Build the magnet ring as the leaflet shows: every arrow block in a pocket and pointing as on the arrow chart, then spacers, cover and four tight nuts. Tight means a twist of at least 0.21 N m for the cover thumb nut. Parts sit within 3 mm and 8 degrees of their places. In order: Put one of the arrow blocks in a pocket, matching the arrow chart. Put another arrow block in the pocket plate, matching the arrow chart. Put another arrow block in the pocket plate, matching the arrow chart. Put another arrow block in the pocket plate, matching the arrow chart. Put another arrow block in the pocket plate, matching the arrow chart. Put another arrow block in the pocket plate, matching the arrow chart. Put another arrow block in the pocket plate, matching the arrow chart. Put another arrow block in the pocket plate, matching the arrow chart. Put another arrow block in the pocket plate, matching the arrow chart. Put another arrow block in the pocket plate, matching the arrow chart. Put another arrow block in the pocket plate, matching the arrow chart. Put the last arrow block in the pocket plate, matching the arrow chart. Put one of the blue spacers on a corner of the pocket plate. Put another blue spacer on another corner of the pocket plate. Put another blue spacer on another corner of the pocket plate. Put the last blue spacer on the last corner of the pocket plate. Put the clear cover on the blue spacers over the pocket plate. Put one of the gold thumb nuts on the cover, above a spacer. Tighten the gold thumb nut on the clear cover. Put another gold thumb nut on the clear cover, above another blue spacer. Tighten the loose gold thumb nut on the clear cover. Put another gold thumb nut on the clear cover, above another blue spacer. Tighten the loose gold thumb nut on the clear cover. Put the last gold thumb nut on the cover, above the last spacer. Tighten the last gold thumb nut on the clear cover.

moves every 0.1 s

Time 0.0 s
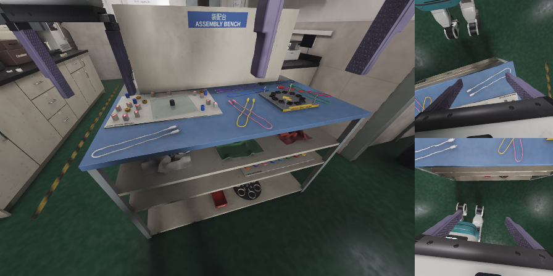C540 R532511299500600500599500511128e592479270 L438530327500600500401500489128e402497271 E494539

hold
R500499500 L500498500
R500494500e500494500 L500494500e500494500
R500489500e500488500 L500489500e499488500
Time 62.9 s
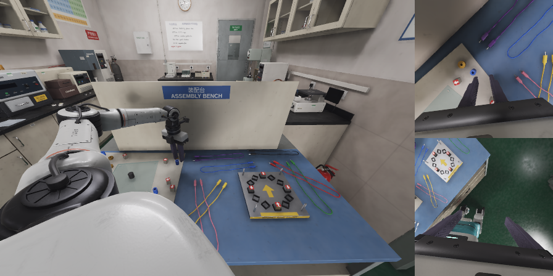C532 R577513234500600500559500419128e581482168 L457624396502600502587499451033e412541335 E554532

L448501524498488502500
L458505520499490502500
L470509514500493501500
L483512508500496501500
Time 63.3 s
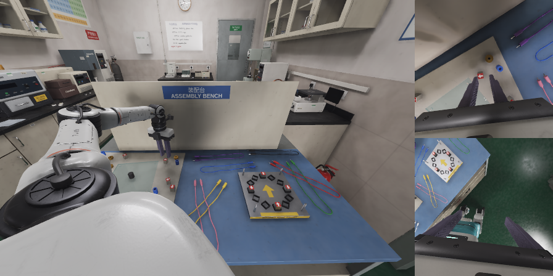C532 R577513234500600500559500419128e581482168 L438626404501600500594499465033e413541335 E554532

L494513503
L500509501
L500503500
hold
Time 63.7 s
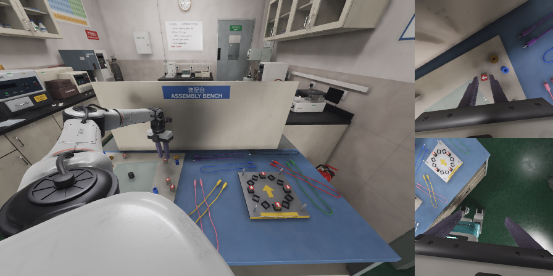C532 R577513234500600500559500419128e581482168 L437629405500600500594500466033e414541336 E554532

hold
L500507500
L501514501
L501516501500501500500
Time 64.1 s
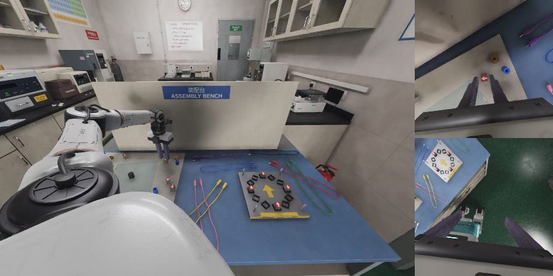C532 R577513234500600500559500419128e581482168 L437632405500600500594500466033e415542337 E554532

L501513500
L500508500
hold
hold
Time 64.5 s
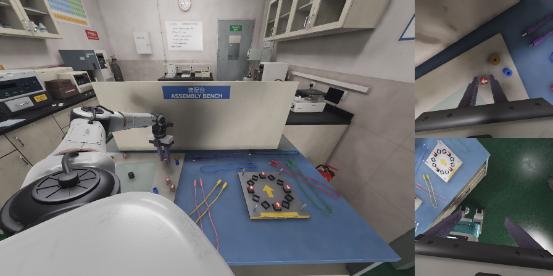C532 R577513234500600500559500419128e581482168 L437636405500600500594500466033e417542338 E554532

L500499500500500500467
hold
L500500500
hold
hold
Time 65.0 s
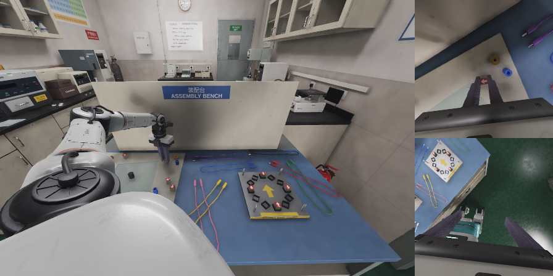C532 R577513234500600500559500419128e581482168 L437636405500600500594500466020e416542338 E554532

hold
hold
hold
Re496497498 L500492500
L501482499
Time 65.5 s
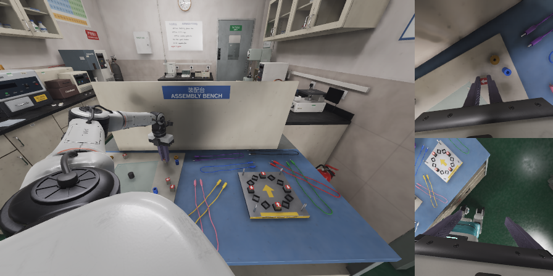C532 R577513234500600500559500419128e581481167 L437634405500600500594500466019e416542337 E554532

L504468499
L511458497
L527462493500501500500
L542473489500502500500
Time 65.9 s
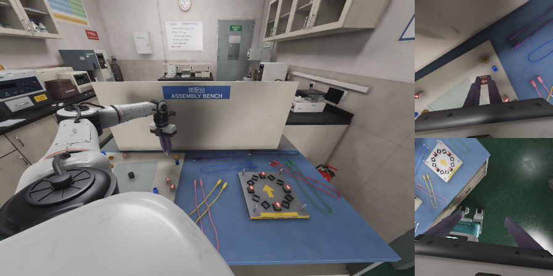C532 R577513234500600500559500419128e580481168 L446618403500600501594500465019e413540335 E554532

L553486486499502500500
L559496485499502500500
L560500484499502500500
L560500484500502500500
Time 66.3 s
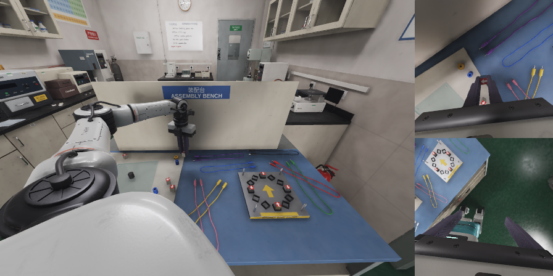C532 R577513234500600500559500419128e580481167 L471616396500600500592500462019e420541340 E554532

L560500484500502499500
L560500485500503499500
L560500485e535501515
L560500484500502500500
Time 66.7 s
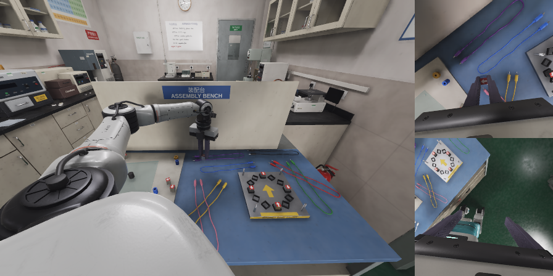C532 R577513234500600500559500419128e580481167 L498616389500600500591500459019e434543346 E554532

L560499484500503499500
L559500484
L559500485500502500500
L560500485500503500500
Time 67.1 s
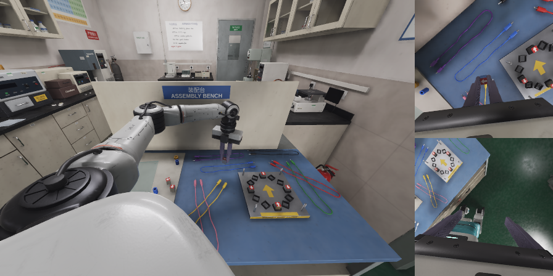C532 R577513234500600500559500419128e580481167 L524616382500600500590500455019e454544350 E554532

L560499484
L559499485501502499500
L558501486501502499500
L554505486500502500500
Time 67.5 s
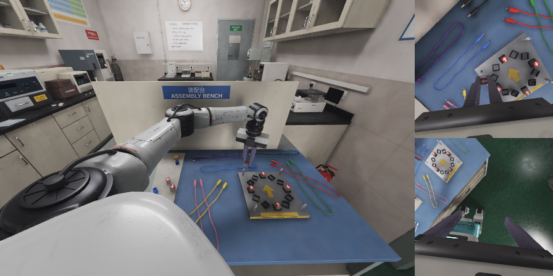C532 R577513234500600500559500419128e580481167 L550616376500600500588500453019e478545348 E554532

L540515489500502500500
L525525494
L512524498
L503517500
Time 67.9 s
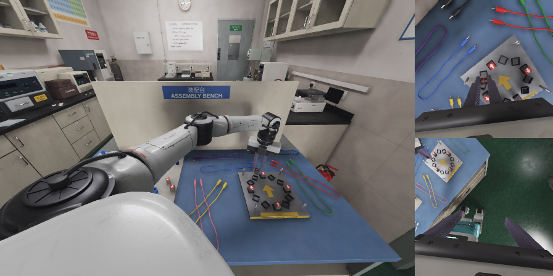C532 R577513234500600500559500419128e580481167 L560625373500600500587500452019e492549343 E554532

L500508500
hold
L500500500
hold
L500501500
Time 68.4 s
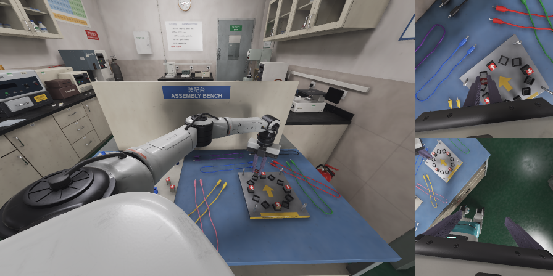C532 R577513234500600500559500419128e580481167 L560627373500600500588500452019e492550343 E554532

L499503500
L499507500
L499509501
L500509500
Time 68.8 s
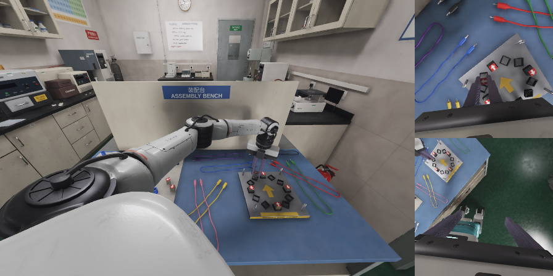C532 R577513234500600500559500419128e580481167 L560630373500600500588500452019e492552342 E554532

L500509500
L500508500
L500507500
L500507500
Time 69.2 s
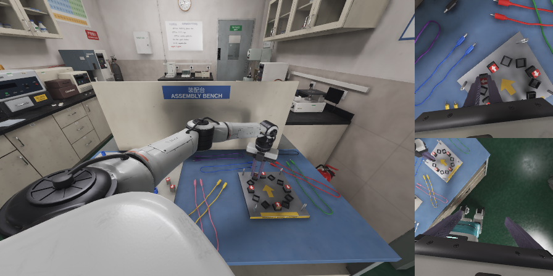C532 R577513234500600500559500419128e580481167 L560634373500600500587500452019e493553342 E554532

hold
L500501500501500500500
hold
hold
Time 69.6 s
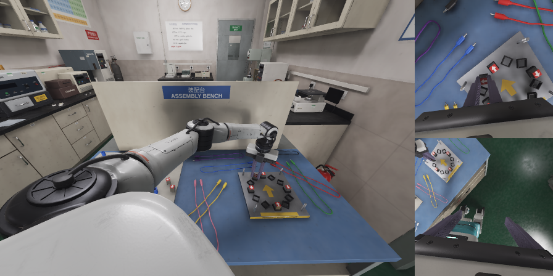C532 R577513234500600500559500419128e580481168 L560634373500600501587500452019e493554342 E554532

L500501500499500500515
L500501500500500500508
hold
hold
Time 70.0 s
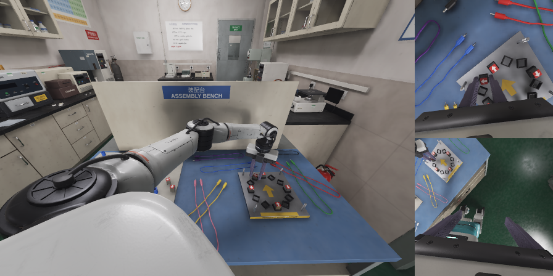C532 R577513234500600500559500419128e580481167 L560634373500600501587500452034e493554342 E554532

L500500501
hold
L500498500
L500492500
